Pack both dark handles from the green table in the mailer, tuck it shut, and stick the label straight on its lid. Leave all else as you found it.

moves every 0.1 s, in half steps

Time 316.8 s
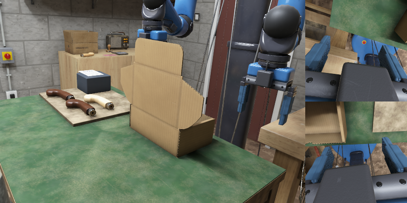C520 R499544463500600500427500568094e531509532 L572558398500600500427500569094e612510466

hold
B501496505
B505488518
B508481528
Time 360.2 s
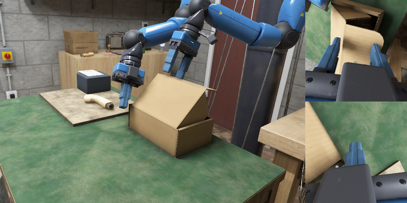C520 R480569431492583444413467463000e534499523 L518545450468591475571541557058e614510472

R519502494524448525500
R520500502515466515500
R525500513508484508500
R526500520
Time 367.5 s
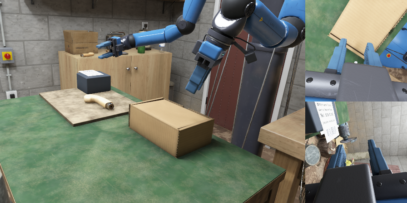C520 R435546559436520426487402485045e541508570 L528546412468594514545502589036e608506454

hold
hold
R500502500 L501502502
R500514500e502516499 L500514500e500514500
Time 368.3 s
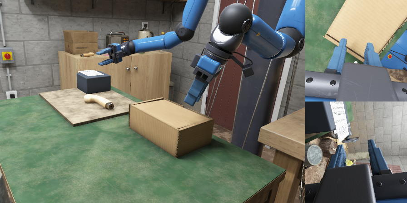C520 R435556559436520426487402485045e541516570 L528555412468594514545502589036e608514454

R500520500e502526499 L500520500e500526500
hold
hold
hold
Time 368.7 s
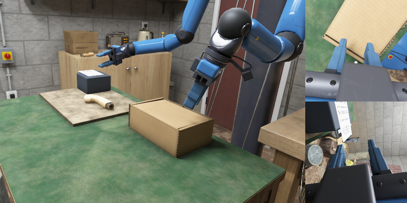C520 R435557559436520426487402485045e541519569 L528557412468594514545502589036e608517454

hold
hold
R491512493498500501495
R483526485495500504485
R475536476491500508500
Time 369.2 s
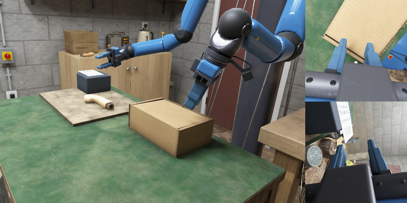C520 R434559558436519426487402486044e538518570 L528557412468594514545502589036e608517454

R467540468489502509488
R465532463
R467520464499500503500
R478510474
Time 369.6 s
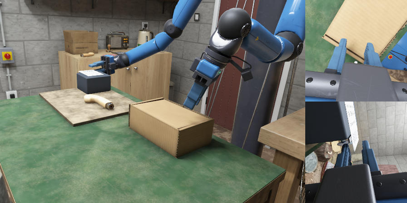C520 R426567550434511425493401492024e525513572 L528557412468594514545502589036e608517454

R487504486
hold
hold
R500500500499500498476
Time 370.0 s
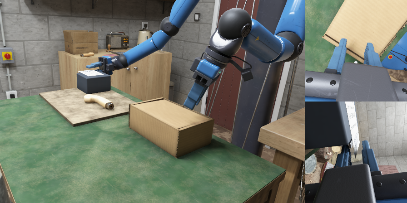C520 R424568548434511425493401492024e522511572 L528557412468594514545502589036e608517454

hold
hold
hold
hold
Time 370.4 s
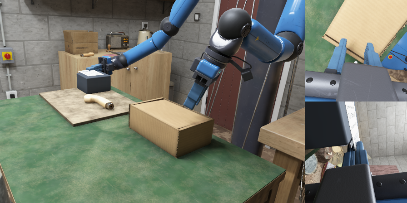C520 R424568548435511425492401492005e522511572 L528557412468594514545502589036e608517454

hold
hold
hold
R501484497501500502500
R503468497
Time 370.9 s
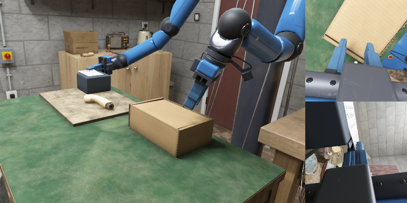C520 R424567548434511425493401492004e524512572 L528557412468594514545502589036e608517454

R505452496
R508442494
R511438495
R516442491
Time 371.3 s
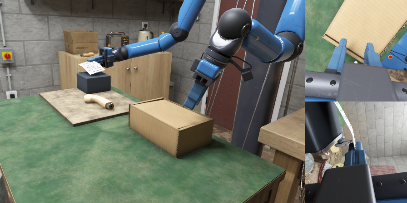C520 R426555547434511425493401491000e534517568 L528557412468594514545502589036e608517454

R527452476501504502500
R540466455502510504500
R554476433502512504500
R566484420501512502500
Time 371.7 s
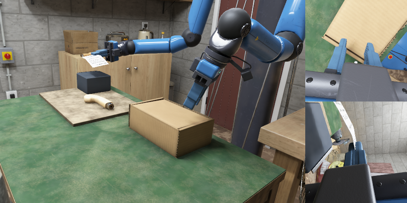C520 R434547537430512430494401490000e551522561 L528557412468594514545502589036e608517454

R573492410498510501500
R577500404497508499500
R580504403
R580506403499502498500
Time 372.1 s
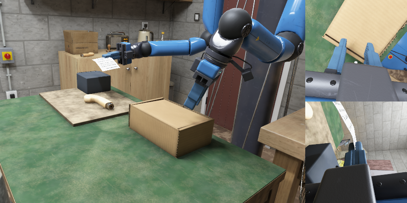C520 R451546516426512434492401491000e573522558 L528557412468594514545502589036e608517454

R580506401499498498500
R581504398499494498500
R581504398501492497500
R581506398501490497500
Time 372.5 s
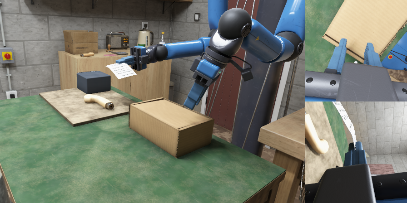C520 R469547494427513433490401491000e582521567 L528557412468594514545502589036e608517454

R581506398500490500500
R579504399498490501500
R581506398498488501500
R580506397498490501500
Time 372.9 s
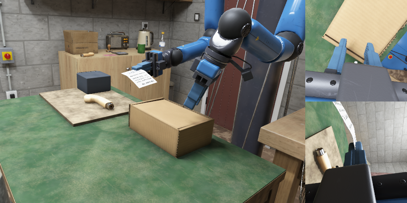C520 R487548472432513428491401490000e577521573 L528557412468594514545502589036e608517454

R580506397498492501500
R578508397498494501500
R576512403
R571518411
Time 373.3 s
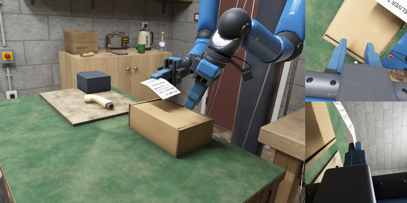C520 R504550449435511425492401492000e566522567 L528557412468594514545502589036e608517454

R550522438500500500500
R526522465
R512514486
hold
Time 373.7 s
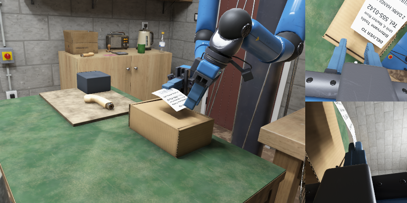C520 R512554440434511425492401492000e564523558 L528557412468594514545502589036e608517454

hold
hold
R499512498 L489504511
R497526497 L480506524
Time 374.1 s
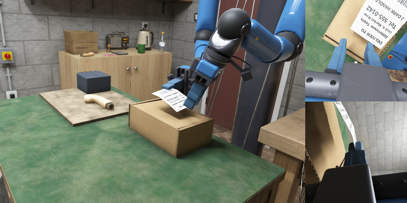C520 R512555440435511425492401492000e564523558 L528557413468594514545502589036e607517455

R497536497 L472510531
R497540499 L469514535
R498534501 L476522530
R498522501 L484530520
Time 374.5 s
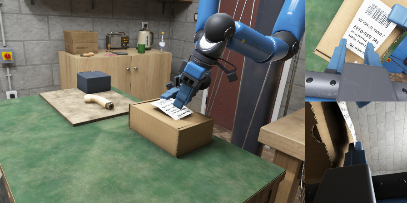C520 R511563439435511425492401492000e563523554 L521561420468594514545502589036e606517457

R500510500 L492532512
R500502500 L494530507
L497524503
R501500502498500501512 L500516500
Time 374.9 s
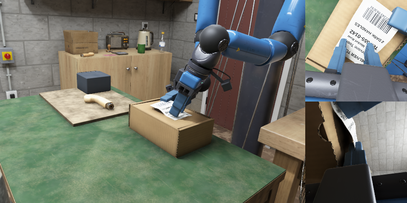C520 R511565439435511425492401492000e563523554 L520567422468594514545502589036e606517457

hold
hold
hold
hold
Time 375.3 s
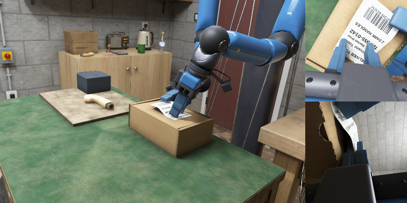C520 R511565439435510425493401492012e563523553 L520568422467594514545503589036e606518457

hold
hold
hold
hold
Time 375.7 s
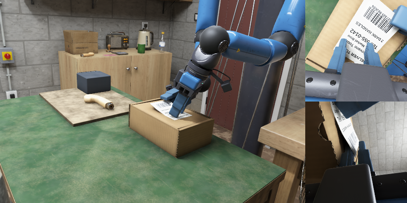C520 R511565440435510425493401493012e563523554 L520568422467594514545503589036e606518457

hold
R503498512 L500508500
R508494529 L500510500
R511488545
